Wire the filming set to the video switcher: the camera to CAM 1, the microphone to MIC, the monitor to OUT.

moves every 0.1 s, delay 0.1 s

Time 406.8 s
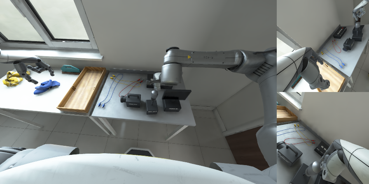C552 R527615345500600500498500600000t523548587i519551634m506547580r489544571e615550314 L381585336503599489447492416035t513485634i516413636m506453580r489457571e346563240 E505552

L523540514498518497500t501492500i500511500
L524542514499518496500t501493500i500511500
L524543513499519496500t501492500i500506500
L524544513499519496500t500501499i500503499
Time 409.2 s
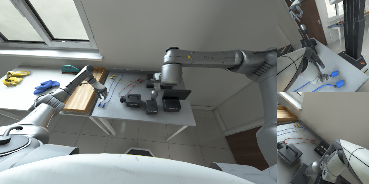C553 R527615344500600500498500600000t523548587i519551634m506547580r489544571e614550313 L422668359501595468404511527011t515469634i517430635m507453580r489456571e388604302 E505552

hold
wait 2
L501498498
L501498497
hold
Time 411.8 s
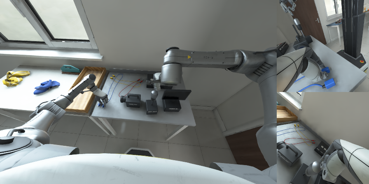C553 R527615344500600500498500600000t523548587i519551634m506547580r489544571e614550313 L422682351501595468404510527001t516462635i517438636m507453580r489456571e388610296 E505552

Lt504469486i506529485m500500496r500500497
Lt504469486i505529485m500500497r500500497
Lt504469486m500500497r500500497
Lt504469486m500500497r500500497
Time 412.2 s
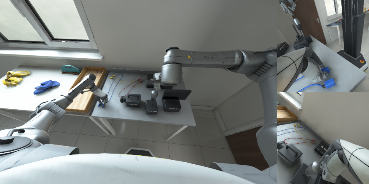C553 R527615344500600500498500600000t523548587i519551634m506547580r489544571e614550313 L422682351501595468404510527000t517461634i517439635m507453576r489456567e388610296 E505552

Lt504469486m500500497r500499497
Lt504469486m500500497r500499497
L500498499t504469486m500500497r500499497
L500494499t504469486m500500497
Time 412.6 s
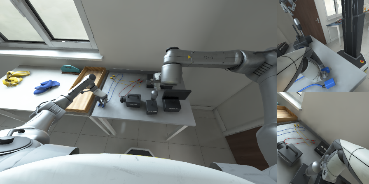C553 R527615344500600500498500600000t523548587i519551634m506547580r489544571e614550313 L422682351501595468404510527000t517461634i517439635m507453572r489455563e388610296 E505552

L501488499t504469486m500500497r500499498
L501479498t504469486m500499498
L501475498t504469486m500499498r500499499
L500482499t504469486
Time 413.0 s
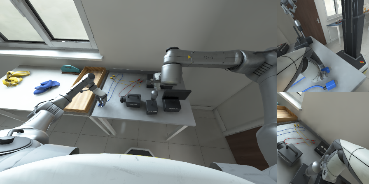C553 R527615344500600500498500600000t523548587i519551634m506547580r489544571e614550313 L422678351501595468404510527000t517461634i517439635m507452569r489454561e386609295 E505552

L501492499t503469486r500499500
L501498499499500500500t503469486
Lt503469486
Lt503469486
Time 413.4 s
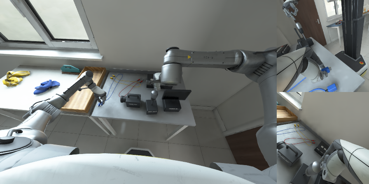C553 R527615344500600500498500600000t523548587i519551634m506547580r489544571e614550313 L422673351501595468404510527000t517461634i517439635m507451568r489453560e384607295 E505552

Lt503469486
R502499500 L502497499t503469486
R507498512500503499500 L507490501497495502500t503469486
R514498525500507499500 L513483503494490504500t503469486
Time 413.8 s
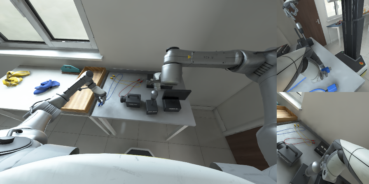C553 R527615345500600500498500600000t523548587i519551634m506547580r489544571e614550313 L422673351501594467404510526000t517461634i517439635m507451568r489453560e384607295 E505552

R520502536499511499500 L517478505492487506500t503469486
R523508541499512499500 L519477505492485506500t503469486
R524514542499512499500 L521477506491484506500t503469486
R523518541500512498500 L521478505491484506500t503469486
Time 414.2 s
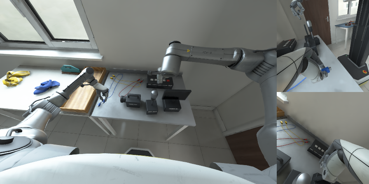C553 R535617360501600498513502599000t523548587i519551634m506547580r489544571e615550313 L429664353501590457400504506000t517461634i517439635m507451568r489453560e384606296 E505552

R522522539500512498500 L521480505491485506500t503469486
R521525538500511499500e490520505 L521482505491485505500t503469486
R521528537501511499500 L522483505490485505500t503469486
R521530536501511499500 L523483506490484505500t503469486
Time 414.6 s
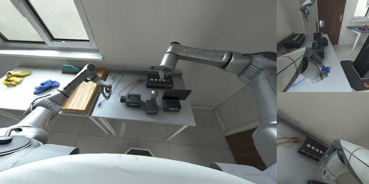C553 R544626377503600495529504596000t523548587i519551634m506547580r489544571e612555314 L438656356504584445401495485000t517461634i517439635m507451568r489453560e385605299 E505552

R519532534501510499500 L524484506491484505500t503469486e506495509
R518534532500510498500 L525486506491484505500t503469486
R518535531501509498500 L525487506491484505500t503469486
R517537529501509499500 L526488506490485504500t503469486
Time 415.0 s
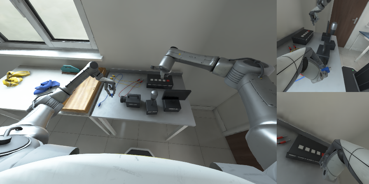C553 R552640391504600494543504590000t523548587i519551634m506547580r489544571e606563317 L448650358511576436408484465000t517461634i517439635m507451568r489453560e387603301 E505552

R515537526501508499500 L527489506490485504500t503469486
R513535523501507499500 L527491507490484504500t503469486
R511530518502505499500 L528492508491484504500t503469486
R508523513502504499500 L529492508491484504500t503469486
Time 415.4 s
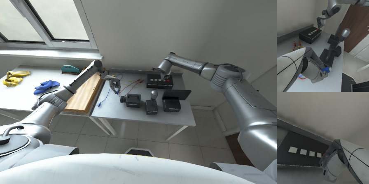C553 R558656402505600492553504585000t523548587i519551634m506547580r489544571e596572320 L459646361522567429419472448000t517461634i517439635m507451568r489453560e390604304 E505552

R504518506 L530493507490484504500t503469486
R501515501 L531495508490484504500t503469486
R500513498 L532496509490484503500t503469486
R500510497 L532497510491484503500t503469486
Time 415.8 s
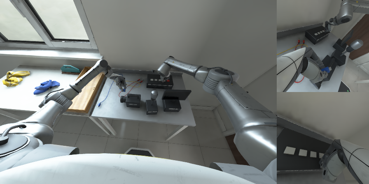C553 R559663405506600493555503584000t523548587i519551634m506547580r489544571e591577320 L470644364533559426432461438000t517461634i517439635m507451568r489453560e395605307 E505552

R500509497 L533499510491484503500t503469486
R499512496i500501500 L533500510490484503500t503469486
R499515495i500502501 L533501511490484503500t503469486
R499518495 L533502512490484502500t503469486
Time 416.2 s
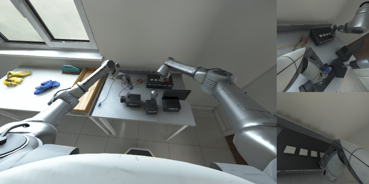C552 R559665406506600495555501584000t522548587i519550634m506547580r489544571e590578321 L486643370549549428451447431000t517461634i517439635m507451568r489453560e403606312 E505552

R499518495 L533503512490484502500t503469486
L532505513490484502500t503469486
L531506513490484502500t503469486
Ri499504501 L530506512490484502500t503469486
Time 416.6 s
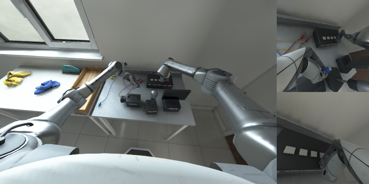C552 R560665407506600496555500583000t522547587i519549634m506547580r489544571e589578322 L500644376563540434468435431000t517461634i517439635m507451568r489453560e411608315 E505552

L529506511490484502500t503469486
R498518494 L528508511490484501500t503469486
Ri499508503 L527509510490484501500t503469486
L526510510490483501500t503469486
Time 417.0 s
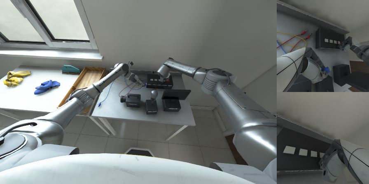C552 R560665406506600496555500583000t522547587i519549633m506547580r489544571e589578322 L510646380575533442483426435000t517461634i517439635m507451568r489453560e420610317 E505552

L525510509490483501500t503469486
Ri499506502 L524511509489484500500t503469486
Ri499506502 L523512508490484500500t503469486
Ri499507502 L523514508490483500500t503469486
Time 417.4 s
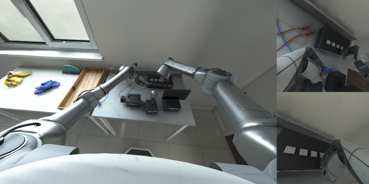C552 R559665407506600496555500584000t522547587i519550634m506547580r489544571e589578322 L522651386587525458498416447000t517461634i517439635m507451568r489453560e428613317 E505552

L522515506490483500500t503469486
Ri499508502 L521515506490484499500t503469486e518506497
L520516505490484499500t503469486
Ri499507502 L520517505489484499500t503469486
